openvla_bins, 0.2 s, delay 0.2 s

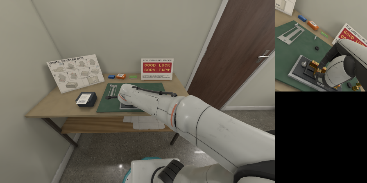R -61 71 709, -1 63 77, 3 -77 63, 1, tips 21 50 176, 23 80 178, 9 64 90, -15 60 80, -31 60 72. Base. Head -3 40. Camera 590, 0 -77 -64

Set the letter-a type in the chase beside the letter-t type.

132 129 131 131 129 129 0 128 128 128 128 128 128 128 128 128 128 128 128 128 128 128 128 128 128 128 128
